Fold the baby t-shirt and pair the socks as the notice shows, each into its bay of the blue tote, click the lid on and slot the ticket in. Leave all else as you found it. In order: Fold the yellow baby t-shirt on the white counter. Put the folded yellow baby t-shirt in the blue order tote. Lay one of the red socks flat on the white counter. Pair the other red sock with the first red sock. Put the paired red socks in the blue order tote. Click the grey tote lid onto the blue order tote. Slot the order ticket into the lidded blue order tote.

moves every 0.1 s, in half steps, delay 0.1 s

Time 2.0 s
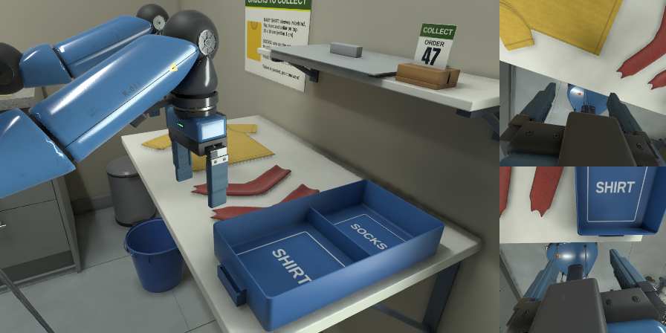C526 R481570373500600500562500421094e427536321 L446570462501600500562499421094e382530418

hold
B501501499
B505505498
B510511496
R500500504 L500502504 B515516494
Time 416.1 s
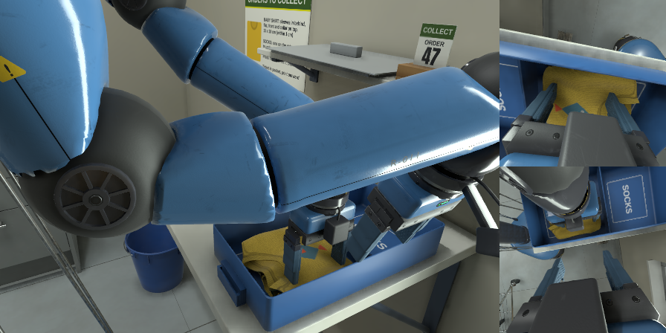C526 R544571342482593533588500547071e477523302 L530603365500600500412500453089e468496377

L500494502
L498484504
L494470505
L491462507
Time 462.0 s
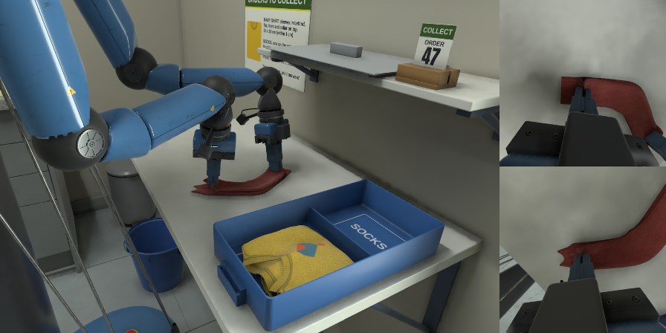C526 R479601439492598516600508503002e439542363 L520603459512597480438492422004e434537461

R514484500502496498500 L500498500492500499500
R516484500504494498500 L500498500492502499500
R518484500504492496500 L500498500490502501500
R522484501506490495500 L500496500490500501500
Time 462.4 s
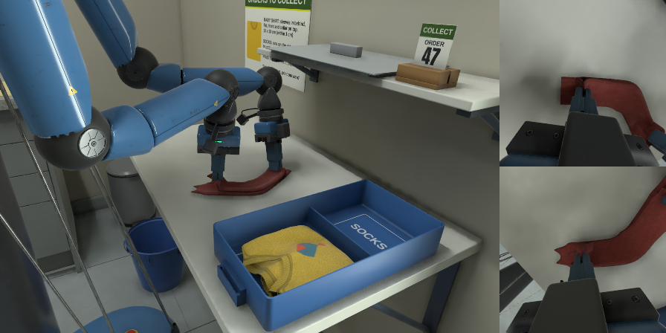C526 R483597439493598518600506507002e440542364 L520603459512596474438487423004e434537462

R527482503506488495500 L500498500490500499500
R529484503505488493500 L498500498490500499500
R529488503505490493500 L498498498490500501500
R527492503505490493500 L500498500492500501500
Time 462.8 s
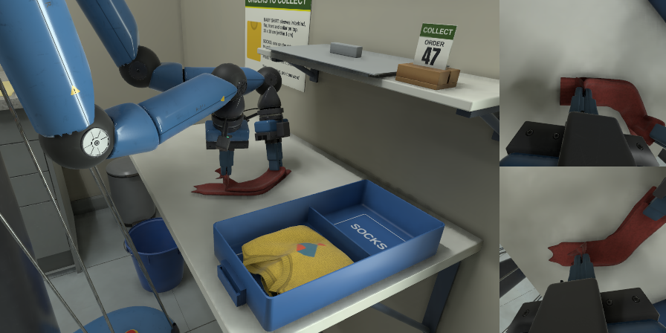C526 R488594439495598521599501516002e441542364 L520602459512593467437481424004e435536464

R525496505505488493500
R525502505505488493500 L500500500498500500500
R523506505505488491500
R521510506505488491500
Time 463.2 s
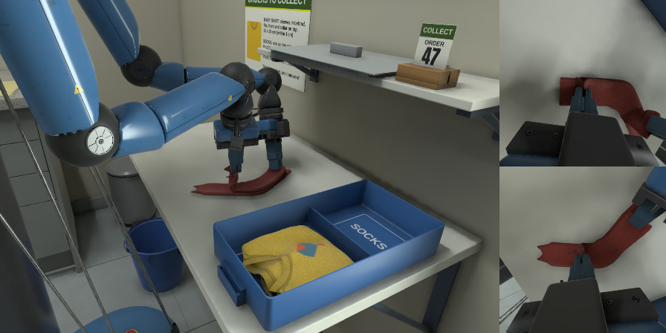C526 R494593440498597525597496524002e443542365 L520602459512592463437478425004e436536464

R519510504503490492500
R517510504503490494500
R515512504503490494500
R513510505503492494500
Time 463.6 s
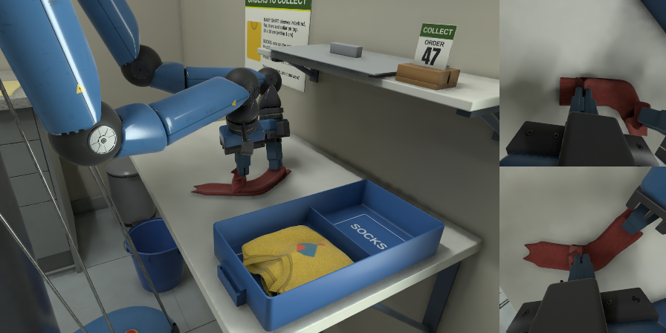C526 R498595441501596527594490532002e444541366 L520602459512592463437478425004e436536464

R511510505504494496500
R511512505
R508512503502498498500
R506510501502496496500
